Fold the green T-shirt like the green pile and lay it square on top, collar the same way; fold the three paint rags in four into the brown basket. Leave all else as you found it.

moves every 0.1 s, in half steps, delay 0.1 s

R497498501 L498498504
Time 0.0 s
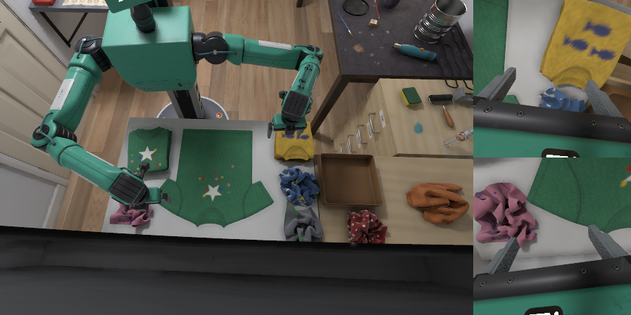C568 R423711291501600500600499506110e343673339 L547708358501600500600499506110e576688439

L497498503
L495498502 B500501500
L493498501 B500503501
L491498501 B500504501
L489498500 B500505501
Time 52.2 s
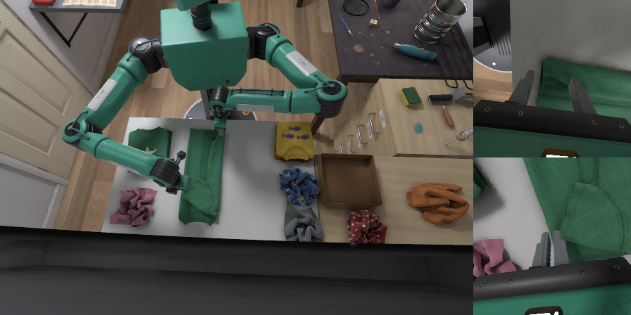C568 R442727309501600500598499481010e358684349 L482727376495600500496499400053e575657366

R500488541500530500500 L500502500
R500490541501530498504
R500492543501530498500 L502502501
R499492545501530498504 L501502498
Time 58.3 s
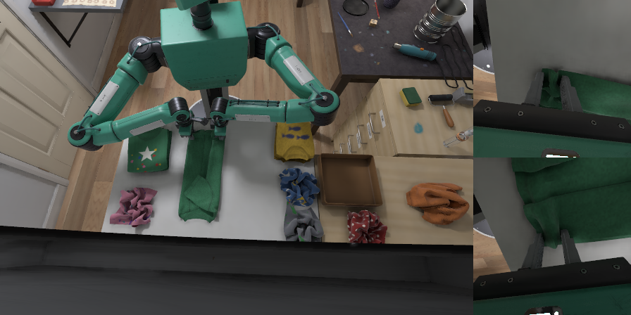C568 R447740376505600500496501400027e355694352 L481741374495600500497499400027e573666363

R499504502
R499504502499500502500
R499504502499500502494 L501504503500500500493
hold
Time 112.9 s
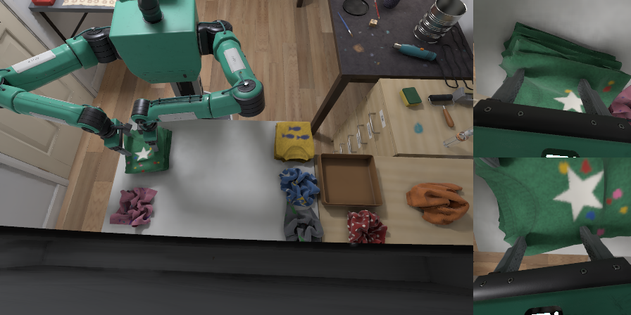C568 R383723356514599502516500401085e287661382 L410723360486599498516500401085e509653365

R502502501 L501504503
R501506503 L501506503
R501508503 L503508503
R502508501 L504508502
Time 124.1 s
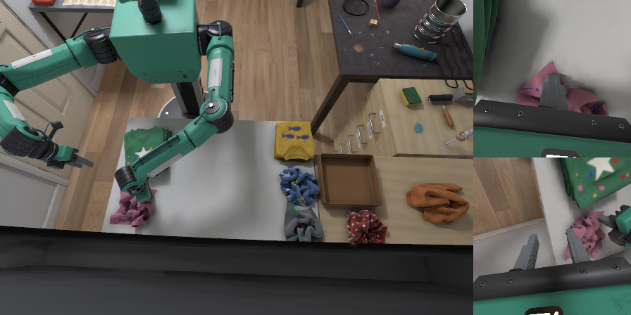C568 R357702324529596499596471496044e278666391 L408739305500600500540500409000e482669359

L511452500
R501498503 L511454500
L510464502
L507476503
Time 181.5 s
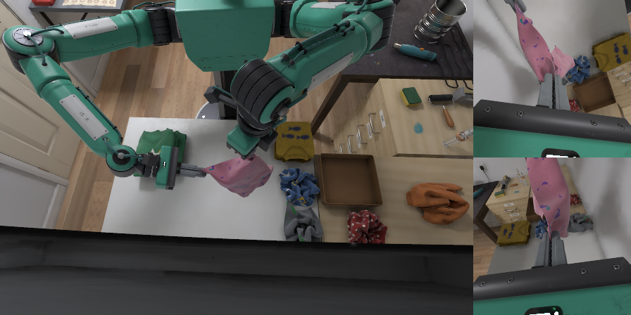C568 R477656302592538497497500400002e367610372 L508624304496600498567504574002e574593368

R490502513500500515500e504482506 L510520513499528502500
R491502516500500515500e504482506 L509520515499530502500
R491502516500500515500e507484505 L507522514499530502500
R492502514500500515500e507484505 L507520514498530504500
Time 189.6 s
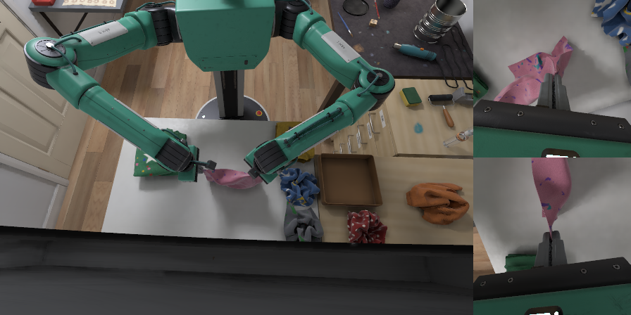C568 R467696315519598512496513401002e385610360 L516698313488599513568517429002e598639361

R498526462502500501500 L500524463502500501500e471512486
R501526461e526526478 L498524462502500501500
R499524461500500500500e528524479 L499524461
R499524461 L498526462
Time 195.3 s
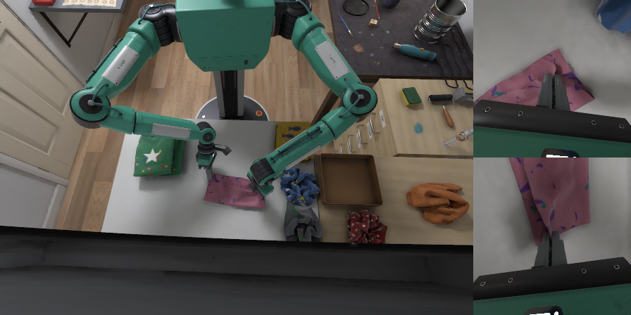C568 R470739323503582443482444419002e390643349 L522739309500600495557496418002e596655359

R500498504
hold
hold
R499498502500498500511 L501498503498500499514
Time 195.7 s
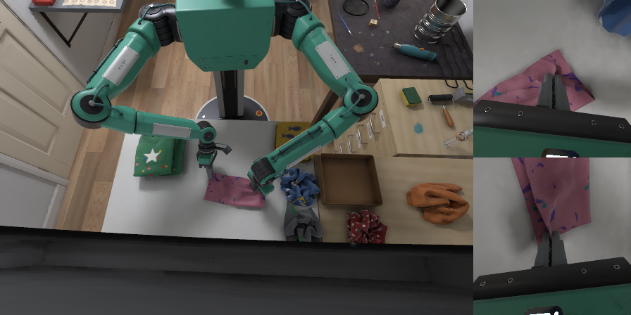C568 R471739324503582443482444419002e390644349 L522739309499600495557496418002e597655360

R500496500500498500522 L501496503498500499522
R499494502 L502494501
R499498502 L500492500
R499496502
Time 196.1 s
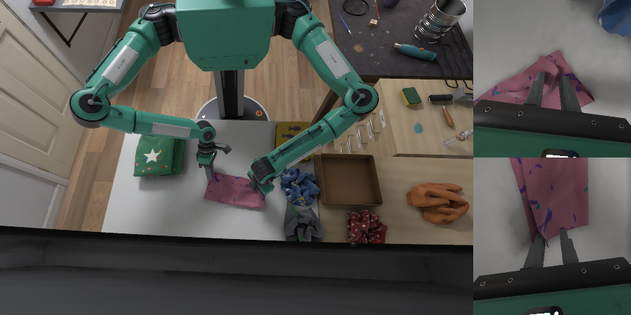C568 R471738324503582443483444419024e390643349 L522739309500600494557496418024e597654360

R499494502 L499492502
R500484511e500484500 L500482504
R499472519 L500466504
R499456530 L500448504e501472498
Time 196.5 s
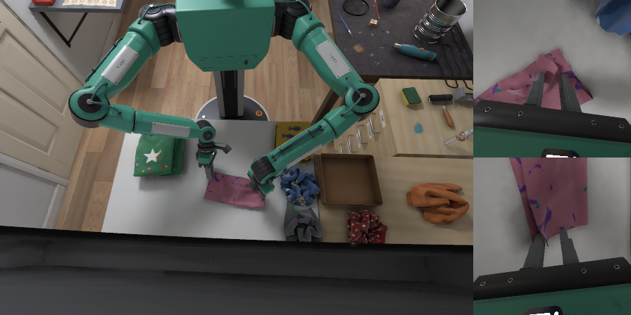C568 R470736324503582443483445419024e390642350 L522737309500600494557496418024e597654360

R499450534 L500440504
R498466525 L500458504
hold
hold
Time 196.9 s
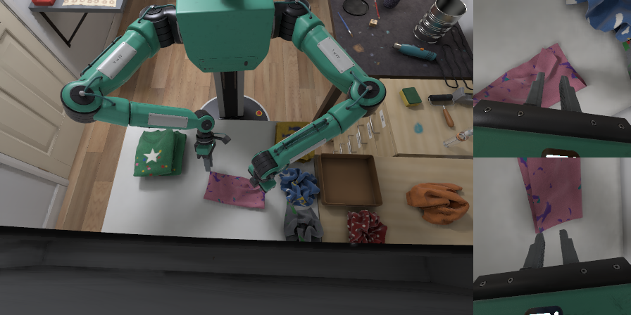C568 R470728330503582443483444419024e388637351 L522727310500600494557496418024e599648361

hold
hold
hold
R495488507506498500500 L493492501502494501505
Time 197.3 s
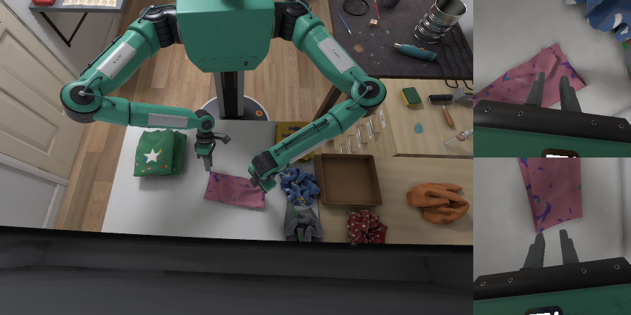C568 R470728330503582443483445419024e388637351 L522727310500600494557496418024e599648361

R489476511512496503503 L487486499503486499513
R481462514516492504500 L479480498504478500500
R477458519520490504495 L476478496504472500509
R476454521522488505500 L475480498504470500500
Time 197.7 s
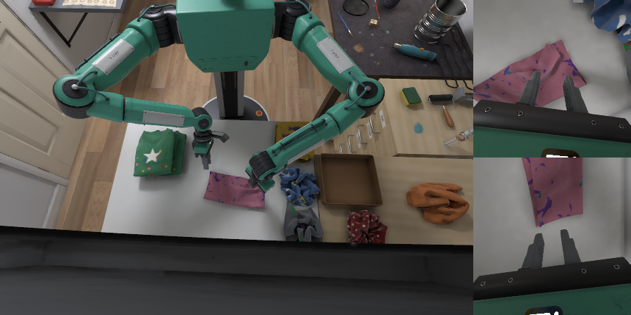C568 R468724331503586450486450414027e384632353 L520725309500600497564497424037e596647359

R475456520522488505500e468452530 L472484499504472500504
R475458520523492503500 L472490499504470502500
R475460520523494501500 L471494501502470501500
R475462520524496499500 L471498501500470500500
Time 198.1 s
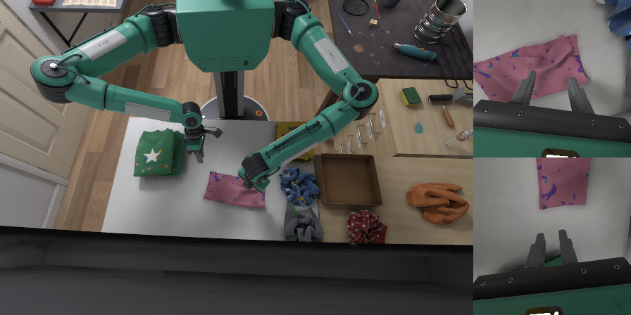C568 R462715335504593464495465407022e377622360 L514722309500600500580500440050e591646357

R473462519523498496500 L470498499500472500500
R472462521524500495500 L470500499500470500500
R472464521523500496500 L468498500500470500500
R473466519523500496500 L468498500500470500500
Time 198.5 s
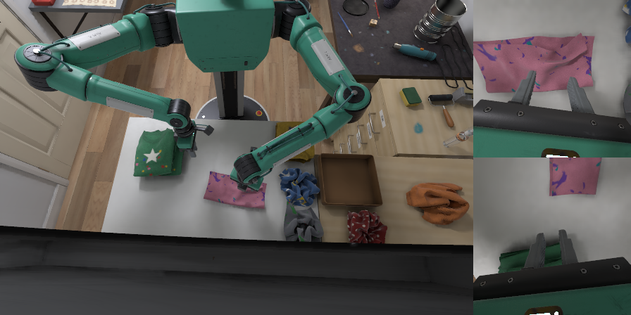C568 R456707339507598481496481402022e367619368 L507722308500600500591500459050e585647355

R475468520523500496500 L470498500500472500500
R480474518519500497500 L476498501500478500500
R487482512513500499500e490504509 L484498502500484500500e481492494
R493490506e496498505 L493498501
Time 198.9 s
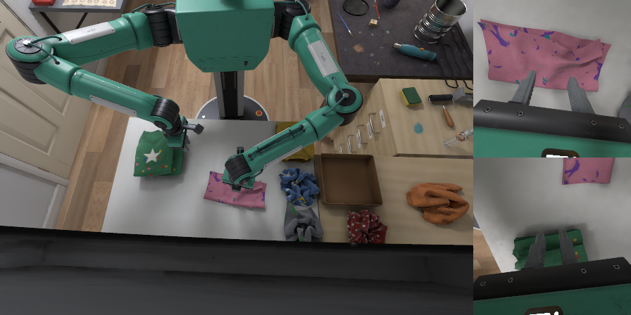C568 R451700343510599497496497400022e361619374 L501722308500600501598500478050e580648353

Re502494501 L499498502
R501498503500500500500
R503498503
hold
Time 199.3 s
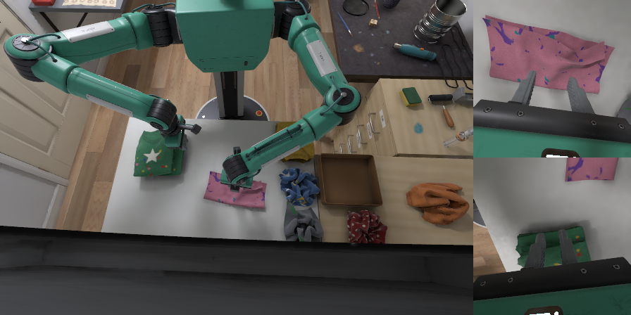C568 R450699344510599500496500400022e360619375 L500722308500600501598500481050e578646353

hold
L499510502
L497524501497500501505
L496540500497502501500
L496548500499504502497
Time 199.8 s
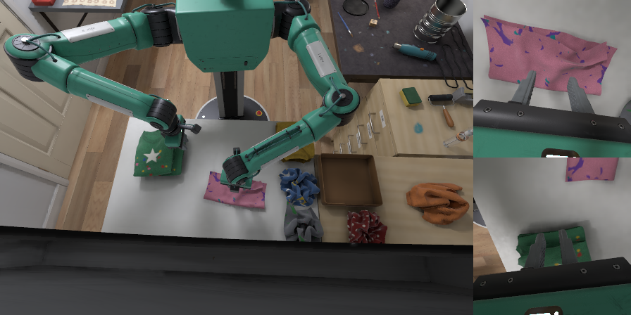C568 R450699344510599500496500400022e360619375 L499724308500600500598500481055e578648353

L495554502500502500500
L497552501e487528499
L499542502e489520500
L501526503
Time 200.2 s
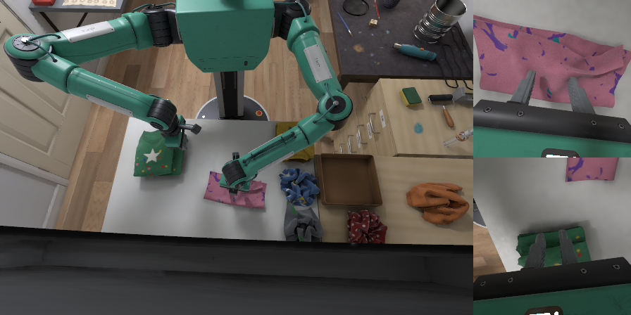C568 R450699344510599500496500400022e360618375 L498736308500600500598500480052e576655352

L501512503
hold
L502498501
hold
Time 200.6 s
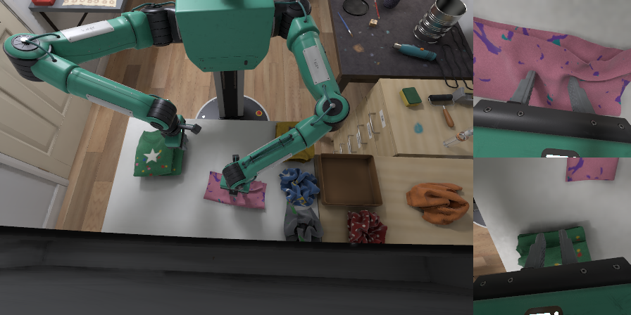C568 R450699344510599500496500400022e360618375 L498740308500600500598500480052e575656352

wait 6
L502502501
L502504501
L501506503
L501504503
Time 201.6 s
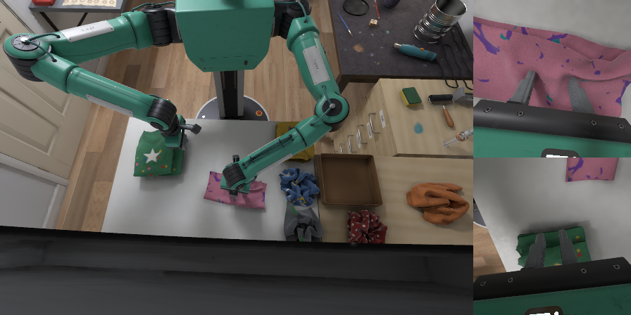C568 R450699344510599500496500400022e360618375 L498740307500600500598500480052e575657352

L501504503
L501504503
L503506503
hold
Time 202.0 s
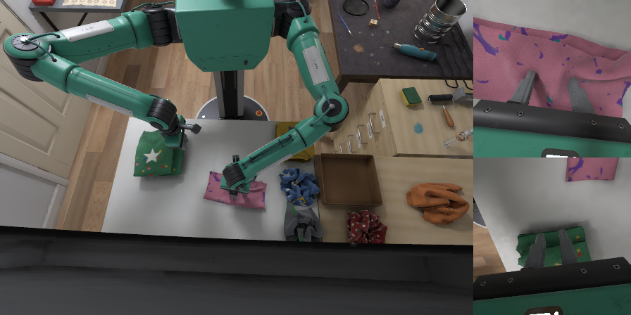C568 R450699344510599500496500400022e360618375 L498741308500600499598500480052e574657352

hold
L501506503500500500490
L501506503500500500490
hold
L504504502501500503504
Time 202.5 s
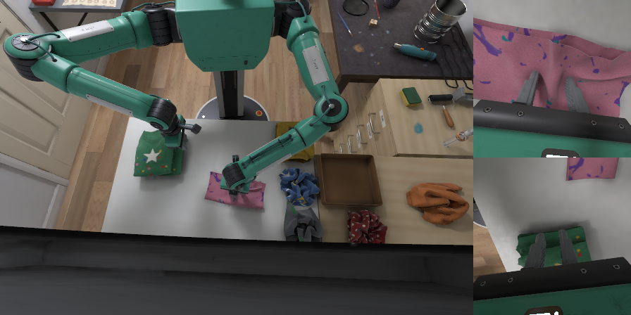C568 R450699344510599500496500400022e360618374 L498741307500600499598499480042e574657352

L504504502501500503496
L503504503500500500500
hold
hold
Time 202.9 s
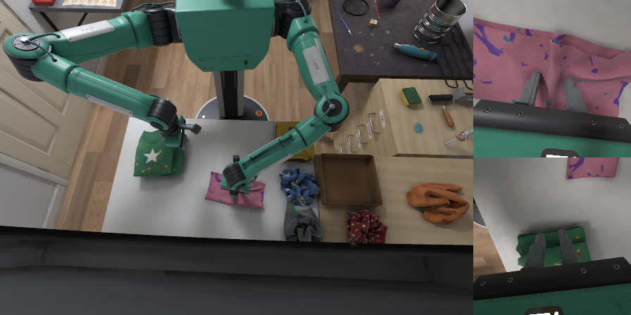C568 R450699344510599500496500400022e360618374 L498741307500600499598500480038e575657352

L501506503500500500492
hold
L503504503
hold
L501504503502500501494
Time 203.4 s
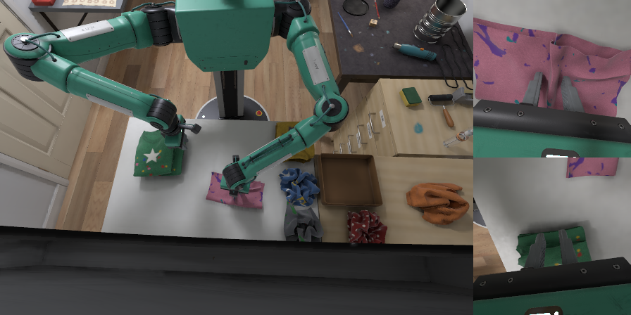C568 R450699344510599500496500400022e360618375 L498741307500600499598499480030e575657352

hold
hold
hold
L501506503499500502493
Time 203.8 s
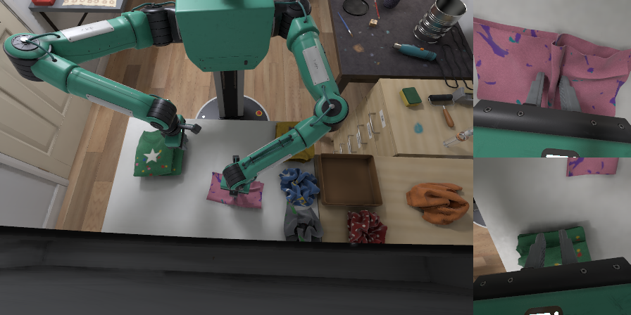C568 R450699344510599500496500400022e360618375 L498741307500600500598500480024e574658352

hold
L503504503500500500500
hold
L501506503500500500493
hold
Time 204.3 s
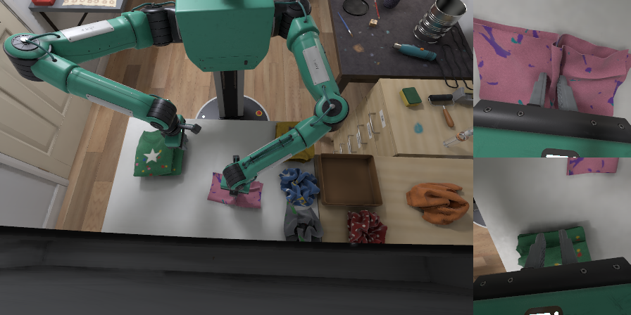C568 R450699344510599500496500400022e360618375 L498741307500600499598500480018e575657352

L503504503
hold
L503506503502500501496
hold
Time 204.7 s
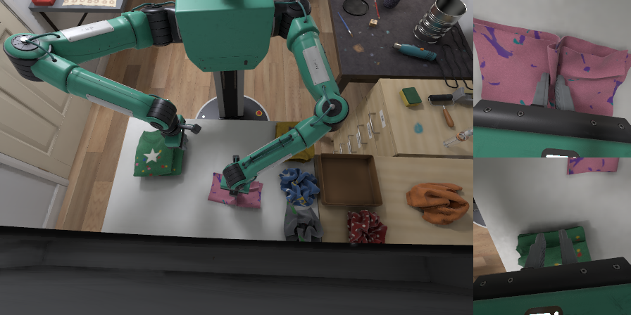C568 R450699344510599500496500400022e360618375 L498741307500600499598500480005e575658352

L502504505500500500503
hold
L503504503500500500495
hold
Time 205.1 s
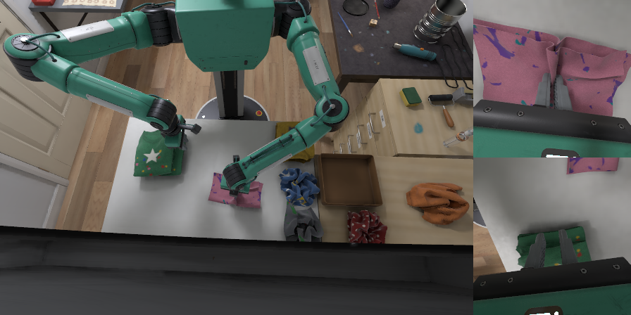C568 R450699344510599500496500400022e360618375 L498741307500600499598500480003e575658352

L501506503
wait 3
L503504503
hold
hold
L501486503
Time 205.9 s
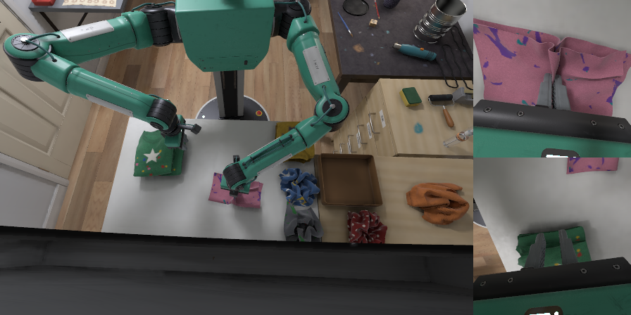C568 R450699344510599500496500400022e360618375 L498741307500600499598500479003e575658352

L503468503
L501448503503500499500
L502434505
Re502504496 L503426503e504462500
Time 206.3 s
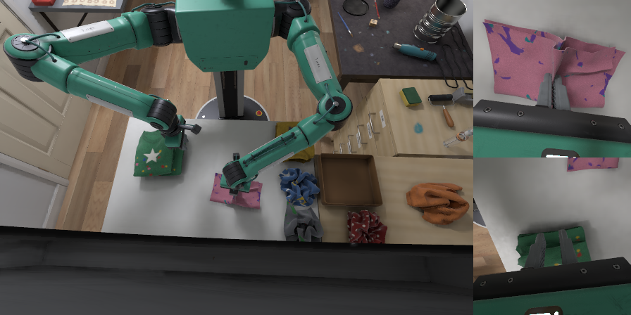C568 R450699344510599500496500400022e360618375 L498733307500600500598500479003e576655352

L506426502500498500500e508460501
Re502500496 L507428503e510462502
L511430505e513462505
L515428506500498500500
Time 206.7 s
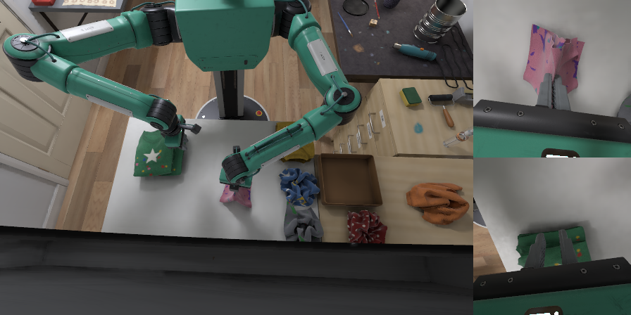C568 R450699344510599500496500400022e360618374 L499718308500600500598500480003e578646353

L519428506
L530432506500498500500
L539442510500496500500
L550452510
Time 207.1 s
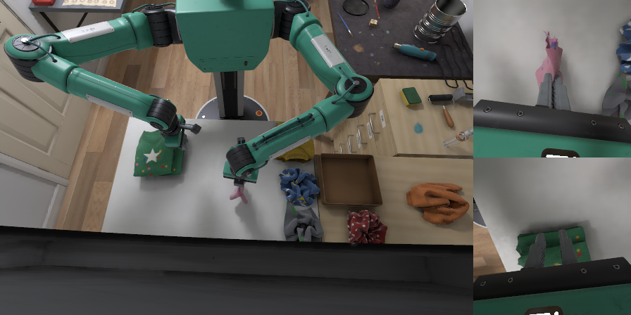C568 R450699344510599500496500400022e360619375 L504704309500600500598500482003e583638355

L558460511500496500500
L563466509501496498500e547484522
L565470509500496500500e548482524
L567476510502496501500e551488528
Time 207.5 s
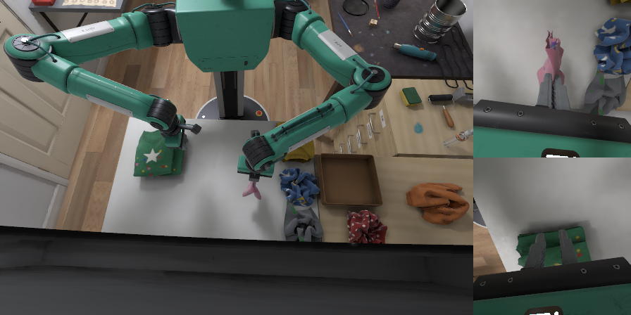C568 R450699344510599500496500400022e360619375 L516695310500600500599500485003e594634359

L569480511e551492529
L570482509501496498500
L572488510
L572494510500496500500
